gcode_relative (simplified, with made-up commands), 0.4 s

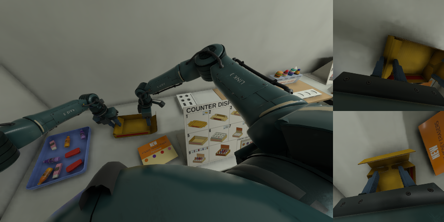R 520 -104 55, 0 0 -100, -96 28 0, 54. L 569 79 39, -4 -25 -97, -23 -94 25, 25. Base. Head -24 47. Camera 99 -32 571, 62 -28 -73, -41 -91 0

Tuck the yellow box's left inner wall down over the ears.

T1 G91 G1 X0.0 Y0.0 Z0.0 A0.0 B0.0 C0.0 S55.8
T2 G91 G1 X1.1 Y3.1 Z-13.2 A12.1 B-3.4 C-0.4 S0.2
